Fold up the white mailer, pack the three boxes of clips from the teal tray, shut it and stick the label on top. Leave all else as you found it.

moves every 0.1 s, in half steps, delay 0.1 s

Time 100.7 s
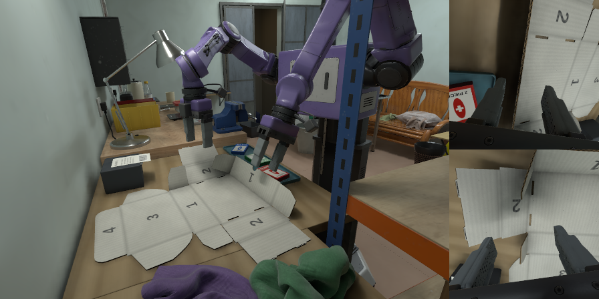C520 R478555418499600500563501423080e505477494 L523568394461590483417457464050e591449414

R526500455500490500500 L535500472500490498500 B500500482
R526500457500490500500 L533500473500490500500 B500500483
R524500459500490500500 L533500475500490500500 B500500485
R522500463498492500500 L529500475500492500500 B500500487
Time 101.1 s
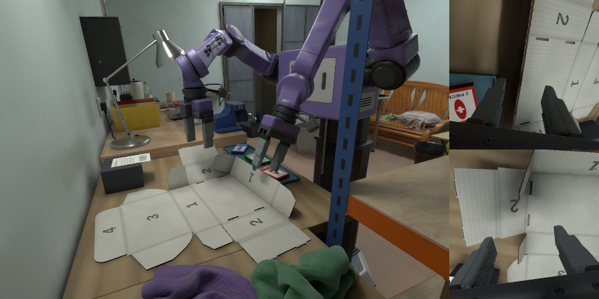C520 R479555416499600500564501423080e509481493 L524568393461590483417457463050e589447416

R521500469498492500500 L525500479500492500500 B500500490
R519498471498494500500 L523500481500494498500 B500500492
R517500473500494500500 L521500485500494500500 B500500494
R513500479 L515500487500496500500 B500500496
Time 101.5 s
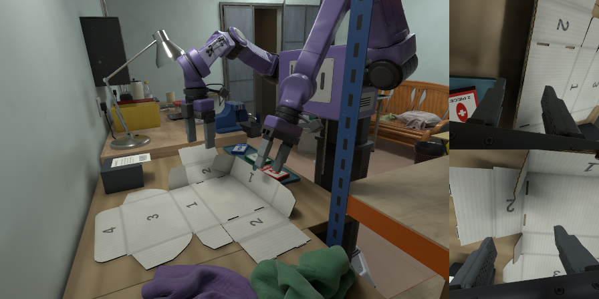C520 R481555414499600500566500424080e511483491 L526568392461591482418458462050e589447416

R509500484500496500500e502514490 L514500489500496500500
R507500488 L510500492
R506500492500498500500 L508500496
R504500494 L506500496500498500500
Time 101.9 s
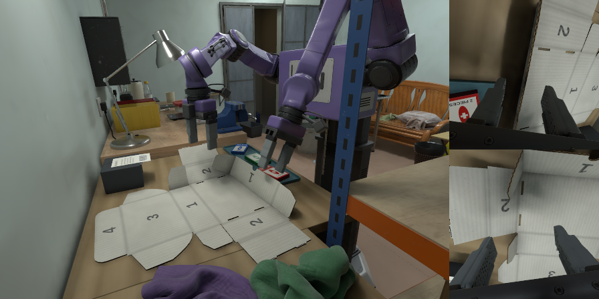C520 R482555412499600500566500425080e511485490 L527568390462591482418458461050e589446416

hold
hold
hold
hold
L490514496500500498480
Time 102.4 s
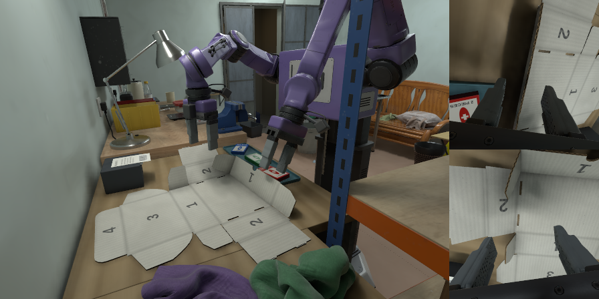C520 R482555412499600500567501426080e512485489 L528568390462591482419458460050e589446416

L478528491
L469540487502500496500
L469542487502500496500
L478528491
